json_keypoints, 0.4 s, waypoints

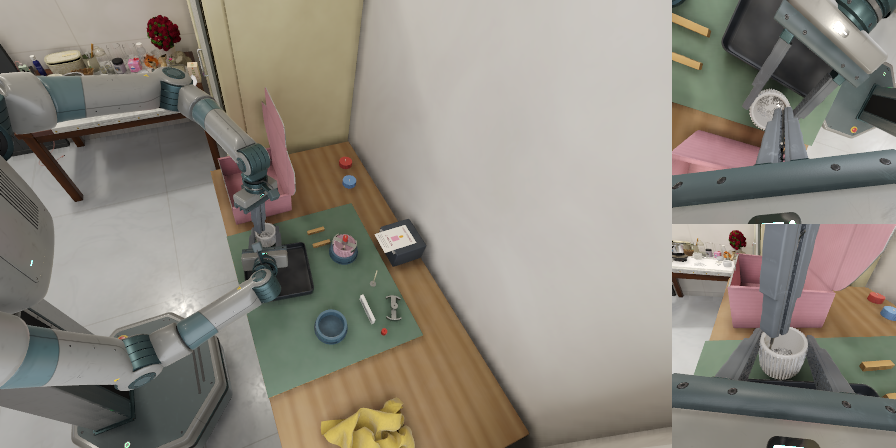R 576 124 52, 22 91 -35, 97 -24 0, 65. L 558 113 95, -8 -11 -99, -86 -50 12, 3. Base. Camera 488 -554 989, 27 54 -80, 92 -38 6
{"right": {"points": [549.5, 14.7, 93.7, 534.7, 134.1, 52.2, 617.0, 114.1, 51.8]}, "left": {"points": [567.6, 126.7, 213.4, 548.0, 107.4, 96.0, 568.2, 119.1, 93.0]}, "base": [0.0, 0.0, 0.000]}

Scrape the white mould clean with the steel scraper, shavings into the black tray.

{"right": {"points": [550.1, 19.3, 88.2, 539.9, 137.3, 45.6, 613.3, 119.4, 45.6]}, "left": {"points": [568.3, 126.0, 217.2, 547.2, 106.5, 100.3, 564.4, 116.3, 97.3]}, "base": [-0.1, -0.1, 0.000]}
